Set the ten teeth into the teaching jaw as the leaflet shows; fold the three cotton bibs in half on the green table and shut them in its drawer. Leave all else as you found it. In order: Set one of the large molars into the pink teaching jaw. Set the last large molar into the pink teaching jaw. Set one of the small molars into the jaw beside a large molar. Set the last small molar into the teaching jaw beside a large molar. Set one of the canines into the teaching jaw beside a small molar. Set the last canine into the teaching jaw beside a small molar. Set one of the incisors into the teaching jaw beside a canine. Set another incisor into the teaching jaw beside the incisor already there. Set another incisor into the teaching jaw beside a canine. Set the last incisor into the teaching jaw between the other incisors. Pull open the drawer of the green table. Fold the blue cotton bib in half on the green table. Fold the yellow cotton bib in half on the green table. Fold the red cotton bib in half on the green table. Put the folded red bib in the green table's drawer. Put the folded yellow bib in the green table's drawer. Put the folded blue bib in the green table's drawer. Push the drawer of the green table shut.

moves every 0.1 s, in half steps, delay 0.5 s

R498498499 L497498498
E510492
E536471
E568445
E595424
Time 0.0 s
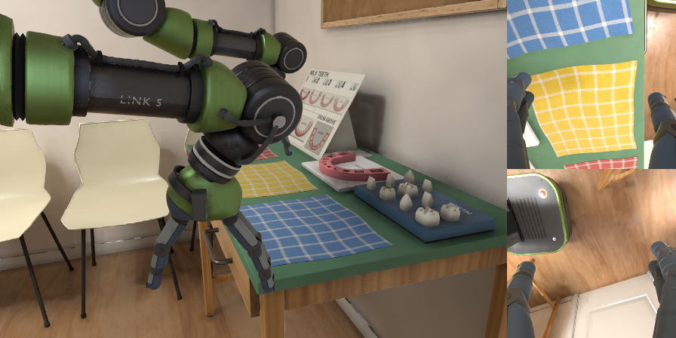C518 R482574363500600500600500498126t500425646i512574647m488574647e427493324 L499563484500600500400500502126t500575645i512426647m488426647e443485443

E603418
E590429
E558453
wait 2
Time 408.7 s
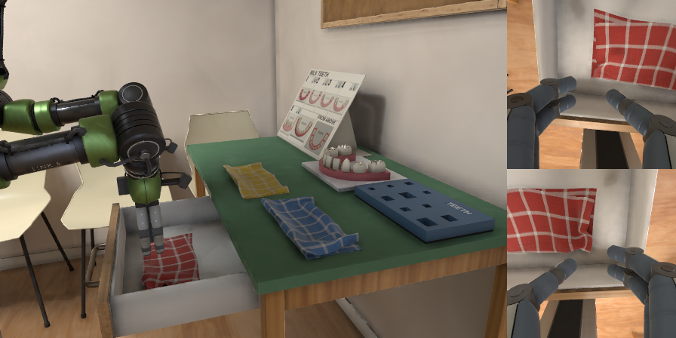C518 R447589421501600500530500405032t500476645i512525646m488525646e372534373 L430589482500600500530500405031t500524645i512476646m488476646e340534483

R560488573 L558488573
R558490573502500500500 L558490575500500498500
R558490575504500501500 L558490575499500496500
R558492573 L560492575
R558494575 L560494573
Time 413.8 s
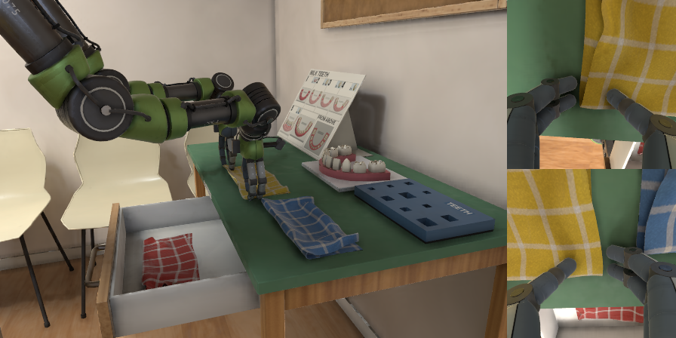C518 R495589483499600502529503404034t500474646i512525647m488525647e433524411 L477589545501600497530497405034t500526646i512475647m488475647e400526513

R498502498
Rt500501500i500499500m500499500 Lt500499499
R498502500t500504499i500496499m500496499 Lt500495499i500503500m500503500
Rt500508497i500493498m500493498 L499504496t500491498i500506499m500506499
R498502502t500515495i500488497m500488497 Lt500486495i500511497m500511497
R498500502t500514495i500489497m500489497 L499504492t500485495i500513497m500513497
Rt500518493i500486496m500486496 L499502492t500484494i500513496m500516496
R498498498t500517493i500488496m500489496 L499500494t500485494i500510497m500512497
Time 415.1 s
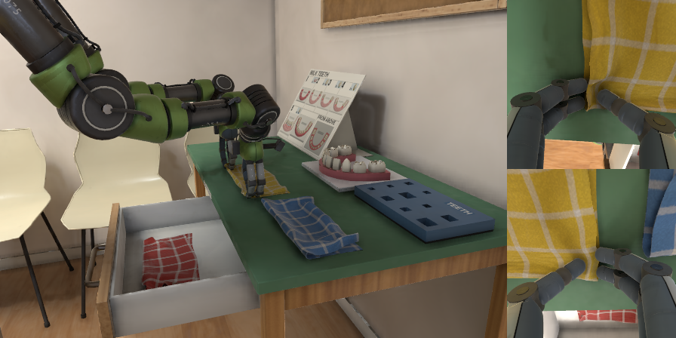C518 R494590484499600503530503405011t500485642i512513643m488512643e433524412 L477591544501600497530497405011t500515643i512487644m488486644e400526513

Rt500509496i500494498m500492497 L501500494t500492496i500507498m500508497
R498500502t500510496m500491497
Rt500510496i500493498 L499500494t500490495i500508497m500510496
R496500501t500511495i500492497m500490496 Lt500488495i500509497m500511496
R496502501m500489496 L499498494i500510496
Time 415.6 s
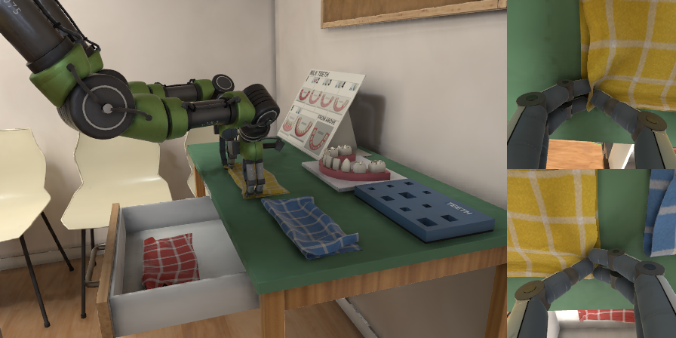C518 R494590484499600502529503404000t500493640i512506643m488508643e433524412 L478591543501600497530497405000t500506641i512492643m488491644e400526513

R498502502t500510495i500491496m500489495 Lt500488494
R498502502 L501500494t500487493m500512495
R498500502m500490496 Li500511495
hold
Rt500510495m500490496
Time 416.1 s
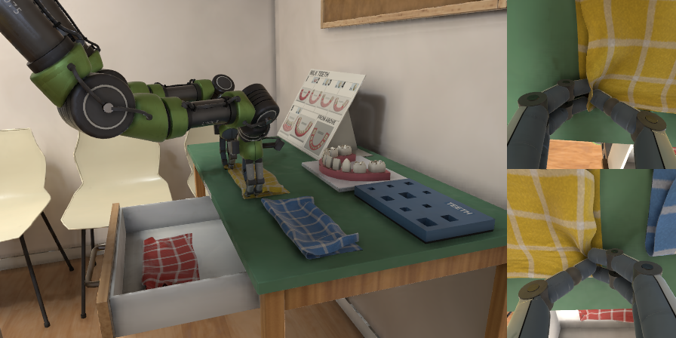C518 R494590485499600502529502404000t500497640i512505643m488507644e433524413 L478591543501600498530497405000t500506641i512493644m488491644e400526512

hold
hold
Ri500491496m500491496 L498500498
R498496500t500510495 L498496498
R498490498 L496490497
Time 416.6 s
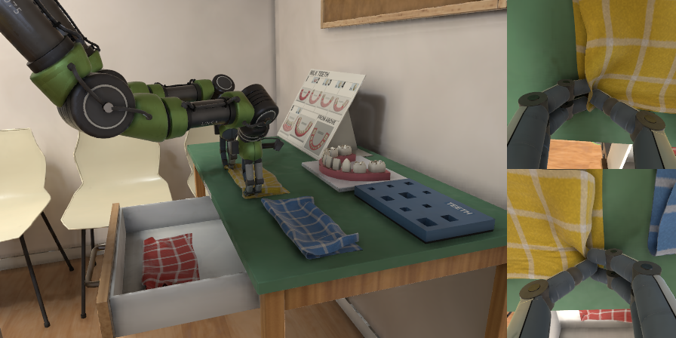C518 R494590485499600502529502404000t500498640i512504643m488504643e433523413 L478591542501600498530497405000t500506641i512493644m488492644e400527512

R496482497 L496482497
R497472495 L494474497502500498500
R493464493 L492464497503500496500t500488494i500511496
R491454491500498498500i500491496m500491496 L491456495503500494500
R490450488t500492506i500504504m500503504 L489450492503500494500t500488494
R490448488498500498500t500494506i500502504m500502504 L485450490505500495500
R488450486498500498500t500496505i500501503m500500503 L486450488505500493500m500511495
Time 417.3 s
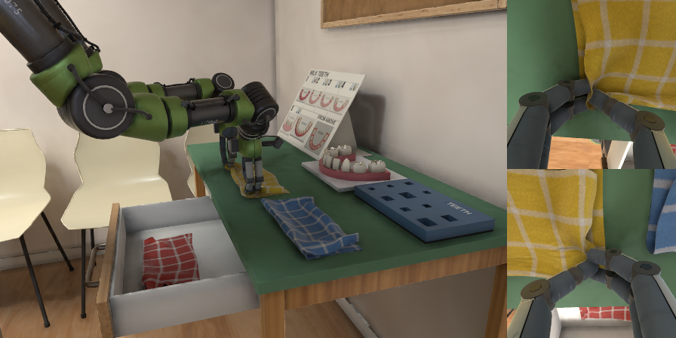C518 R494589485499600502529503404000t500498640i512504643m488503643e433524413 L478589542501600498530497405000t500505641i512493644m488493644e400527512

R486450484499500496500t500499501i500500501m500501500 L484452484505500491500t500488494i500511495
R484450482501500496500t500508496i500493497m500492496 L484452482503500490500
R488462486t500517491i500486493m500486493 L488466486
Rt500520488i500483491m500482491 L493482491
Rt500512494i500489495m500489495
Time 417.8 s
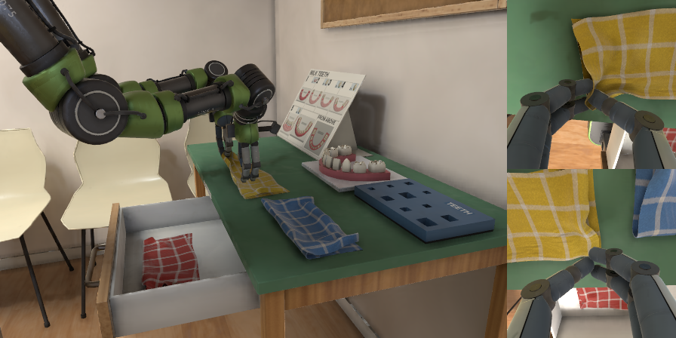C518 R492579484500600502530502405000t500493645i512506646m488506647e430525411 L476579541505600500530499405000t500504641i512494644m488494644e396529509

Rt500505498i500495498m500495498
Rt500498502i500501501m500501501
Rt500498500
Rt500499500
hold
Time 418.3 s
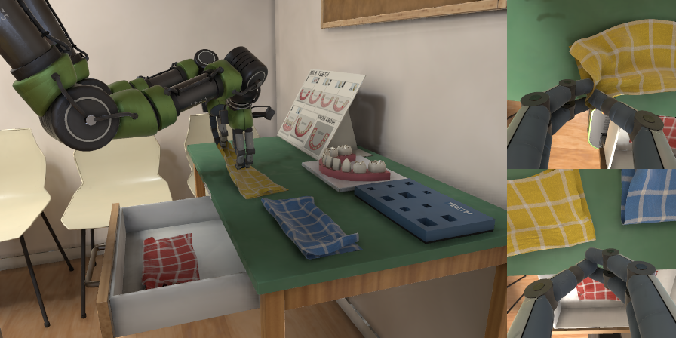C518 R490571481503600502530502405000t500497643i512502645m488502645e427527409 L473572538510599502530499405000t500504641i512494644m488494644e392531506

hold
hold
hold
R498498498
hold
hold
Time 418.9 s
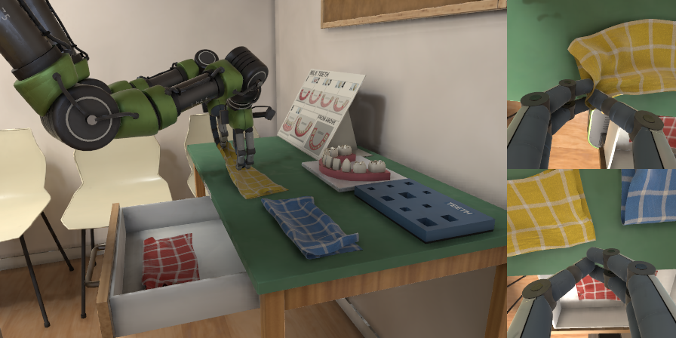C518 R490571481502600502530501405000t500495644i512503646m488503646e428527409 L473572538510599502530499405000t500504641i512494644m488494644e392531506

R500502500t500497501i500503500m500503500
R502506502502500500500t500493501i500507500m500508500 L498502500
R504512503t500485501i500515500m500516500 L498504500
R503514505502500502500t500493501i500508501m500508501 L500506500500500502500
R505518505502500502500t500489500i500512500m500512500 L500508500
R507522507504500503500t500495500i500506500m500505500 L500510502500500502500
R507524507504500503500t500488500i500513500m500513500 L500510502
R507524509504500503500t500489500i500512500m500512500 L500510502498500502500
R507524509504500503500 L500510502
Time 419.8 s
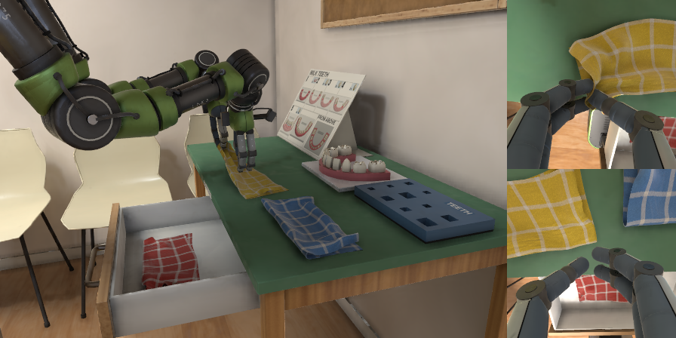C518 R490572482502600503530502405009t500486645i512512646m488512646e428527409 L473573539510599502530499405000t500504641i512494644m488494644e392531506

R507524507t500495500 L500510502498500502500
R505526505502500502500 L500510502500500502500
R506526503 L498510500500500502500
R504526503 L498510500500500502500
R504524503 L498510500
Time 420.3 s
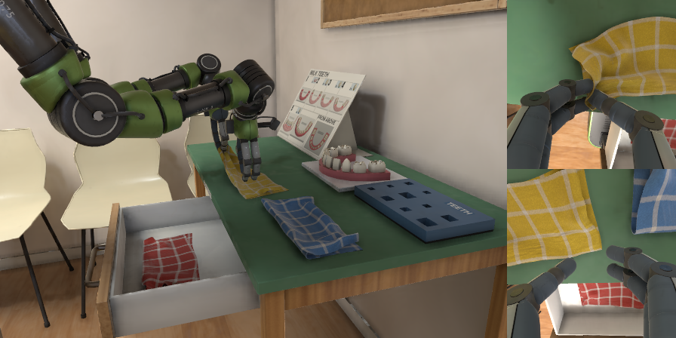C518 R492578484500600505530505405037t500472645i512527647m488527647e430526410 L474575539508600501530499405000t500504641i512494644m488494644e392531507

R502522500 L500510502500500502500
R500518500 L500508500
R500514498 L500504500500500502500
R498508498 L498502498
R498504498
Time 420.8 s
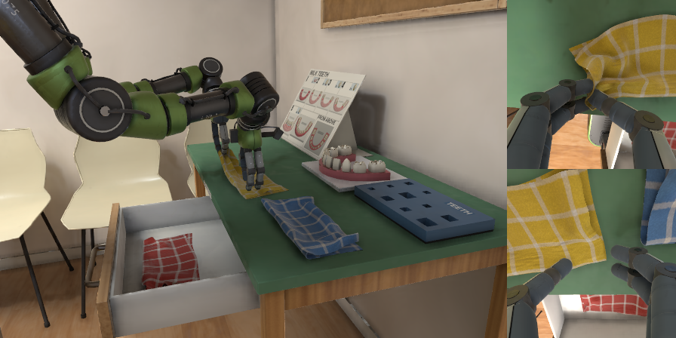C518 R493583485498600505530506405043t500469645i512530646m488530646e432524411 L474578540507600500530498405000t500504641i512494644m488494644e393530508

hold
hold
hold
R498502498
R498506498
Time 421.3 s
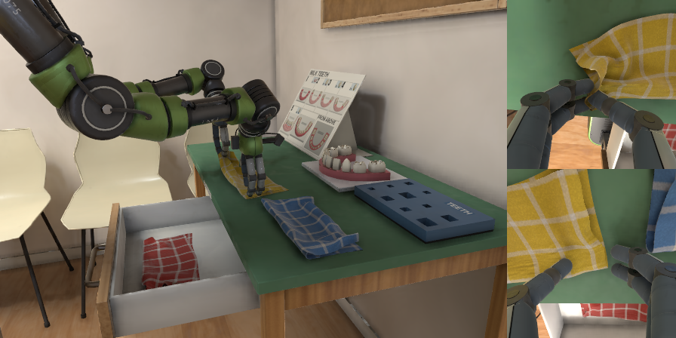C518 R494587486498600505530506405044t500469645i512530646m488530646e433524412 L474580540505600500530498405000t500504641i512494644m488494644e394530508

R498510498
R500510500
R500510500
R498508498
R498506498
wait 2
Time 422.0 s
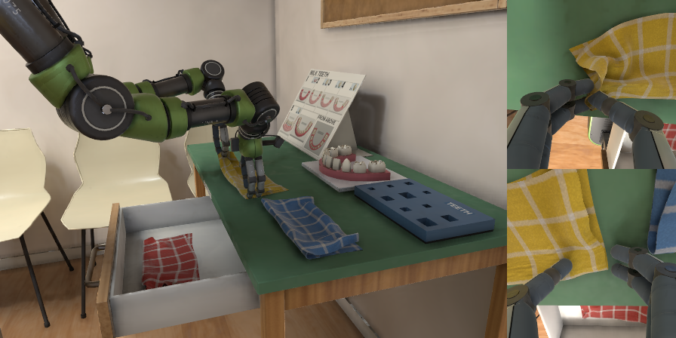C518 R494588486498600505530506405044t500469645i512530646m488530646e433524412 L474580540505600500530498405000t500504641i512494644m488494644e394530508

Ri500501501
Rm500501501
hold
Rt500504499i500498500m500498500
R496504499t500509498i500494499m500494499
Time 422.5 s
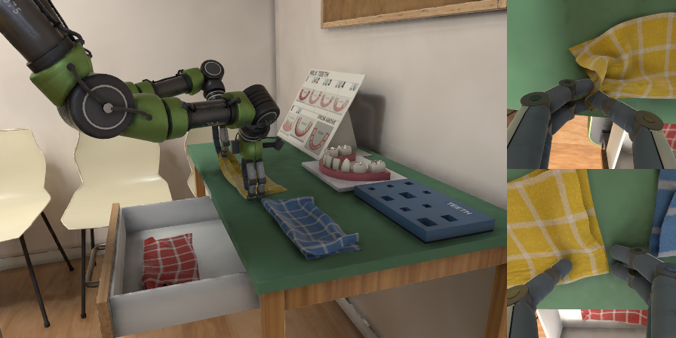C518 R494590486498600505530506405043t500469645i512529646m488530646e433524412 L474580540505600500530498405000t500504641i512494644m488494644e394530508

Rt500516496i500488498m500488498
R496504501t500516495i500486497m500486497
Rt500516495i500484497m500485497
R497500504t500512496i500487497m500488497 L498498500
R498498502t500506499i500493499m500493499
R498498502t500488506i500507503m500507503
Rt500485507i500510504m500509504
R498500502t500489506i500507504m500507504
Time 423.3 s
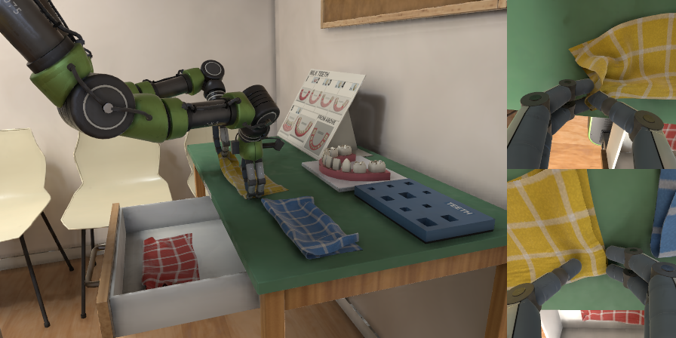C518 R494590486498600505530505405021t500483642i512522645m488521645e433524413 L474580540505600500530498405000t500504641i512494644m488494644e394530508

Rt500495502i500504502m500504502
Rt500504499i500499500m500499500
R498504500t500512496i500492498m500493498
R498504502t500518493i500487496m500488496
Rt500518492i500485495m500485495
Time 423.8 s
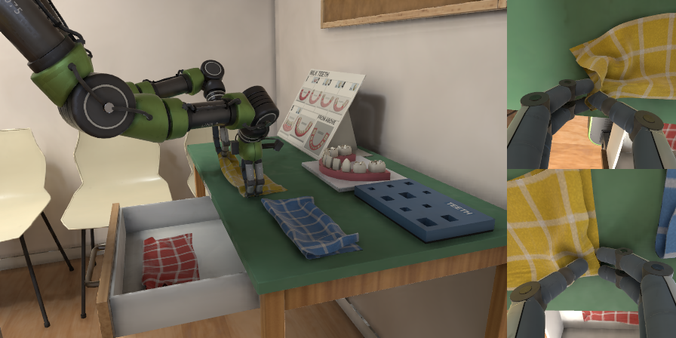C518 R494590487498600506530506405014t500485643i512516645m488516645e433523413 L474580540505600500530498405000t500504641i512494644m488494644e394530508

R496500501t500514493i500487495m500487495
R496498501t500511495i500489496m500489496
R496500501m500489496
R498500502i500489496
Rt500512495m500488496
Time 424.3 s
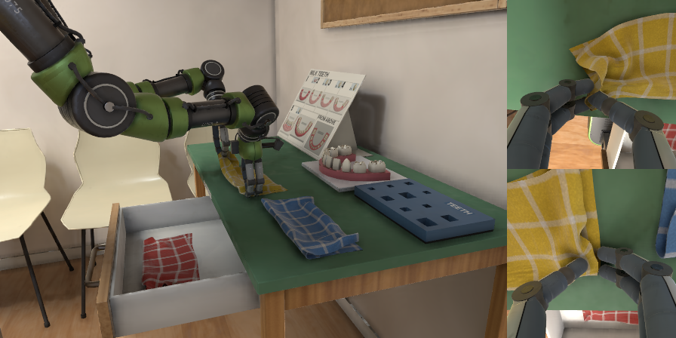C518 R494591487498600505530506405006t500490642i512513645m488513645e433523413 L474580540505600500530498405000t500504641i512494644m488494644e394530508

R498500502t500512494i500488495
hold
Rt500513494
Rm500487495
hold
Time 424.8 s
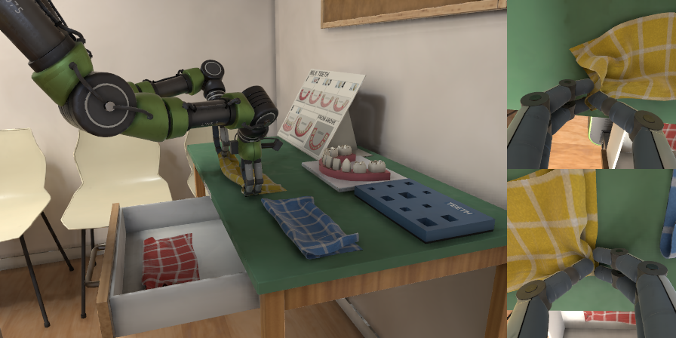C518 R493591488498600505530506405000t500493641i512510644m488510644e433523413 L474580540505600500530498405000t500504641i512494644m488494644e394530508

Ri500488495
R498502500t500513493i500487495
hold
R498498500
R496494497 L498496498
R495488495 L498494498
R495482493m500486494 L497490495500500498500
R495476491498500500500 L495488495
R493472491t500514493 L493486493501500496500
R491470491 L495486493
R491472491498500498500 L495486493502500498500
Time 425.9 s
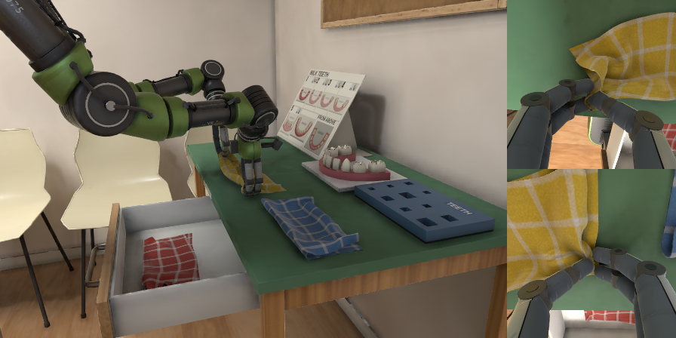C518 R493590488498600505530506405000t500494642i512509645m488510645e433523414 L474580540505600500530498405000t500504641i512494644m488494644e394530508

R491472491 L495486495502500498500
R489470490498500498500 L495486495
R490470488498500498500 L495486495503500496500
R488472488 L497484495
R490472488498502498500 L495486495503500496500
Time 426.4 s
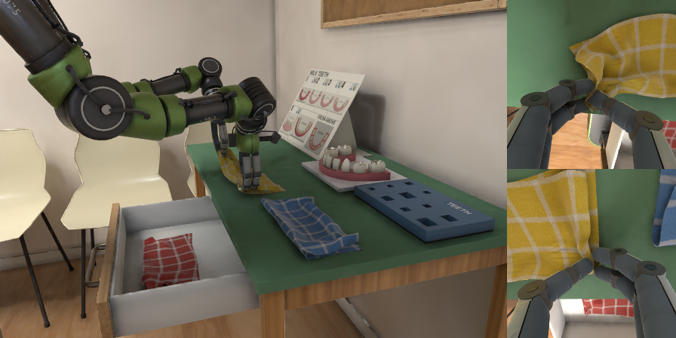C518 R492586487498600505530505405000t500493642i512509645m488510645e432524412 L473577540507600500530498405000t500504641i512494644m488494644e393531507

R487472490498500498500 L495486495
R489472490498500498500 L495486495
R487472490498500498500 L497486495502500498500
R489474490498500498500 L497486493503500496500
R491478491498500498500 L497488493
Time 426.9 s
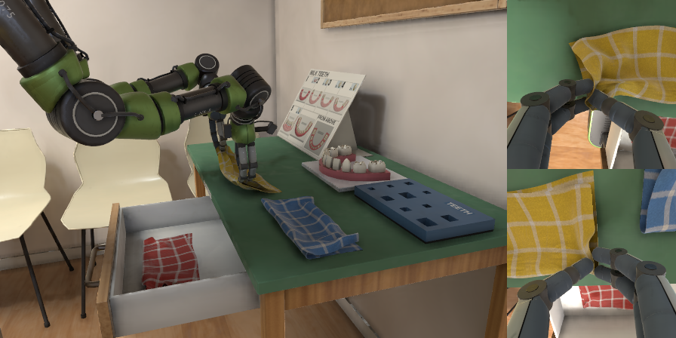C518 R490579485500600503530503405000t500493642i512509645m488510645e429526410 L472575539509600502530499405000t500504641i512494644m488494644e391531506

R493482493 L497490495
R495486495
hold
L498498498
hold
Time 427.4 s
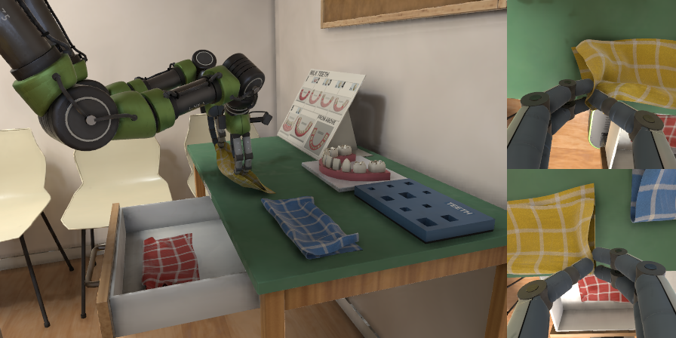C518 R488574483502600502530501405000t500493642i512509645m488510645e426528409 L472572538511599503530500405000t500504641i512494644m488494644e390532505

hold
Lt500488494
hold
hold
Lm500511495
hold
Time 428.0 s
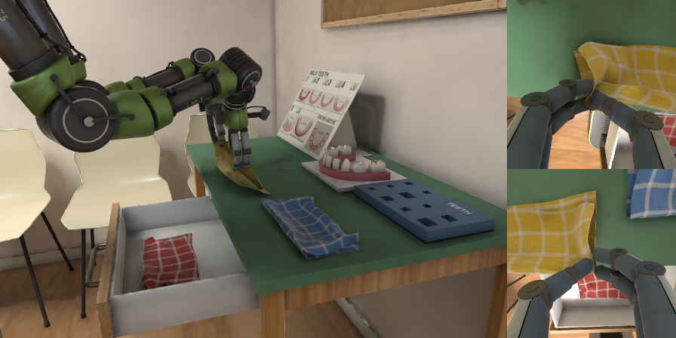C518 R487571483503600502530501405000t500493642i512509645m488510645e426528409 L471571538511599503530500405000t500504641i512494644m488494644e389532505

hold
hold
hold
Lt500487493
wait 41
R497494495500500498500 L497492495500500498500
R497486492 L495486493
R496478487 L493478491501500496500
R494472483500500498500 L494472487
R495464479 L493466481503500496500
R494462473498500498500 L490462474503500496500
R493462467 L489466466
R490468460500500498500 L488470460
R489474454 L487478454
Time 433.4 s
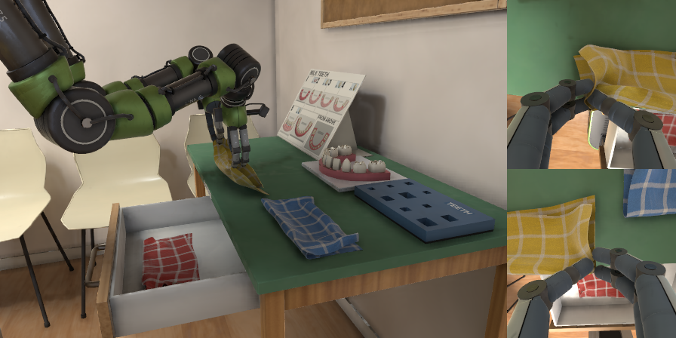C518 R487569481504600502530500405000t500493642i512509645m488510645e425528408 L471569537513599504530499405000t500503641i512494644m488494644e389532505

R487478452 L487480452
R487482450 L487484452
R487484450 L487486452500500502500
R485488449 L487490452
R485490449 L487492450497502504500
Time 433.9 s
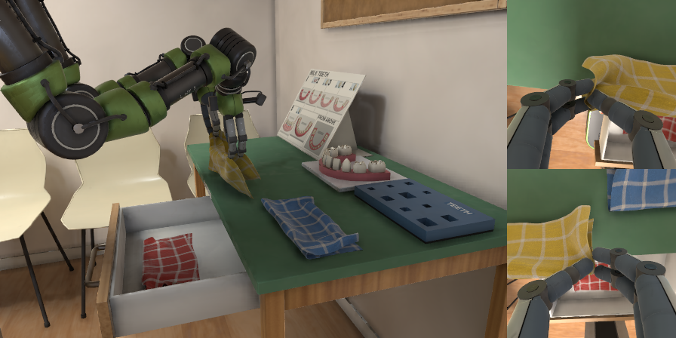C518 R485561475505600502530500405000t500493642i512509645m488510645e423530405 L469562531515599505530500405000t500503641i512494644m488494644e386534502

R485492449 L485496449
R485496449498500502500 L485496451497500504500
R485498449 L483500451499500504500
R483502449 L483502451499500506500
R483504449 L483504451
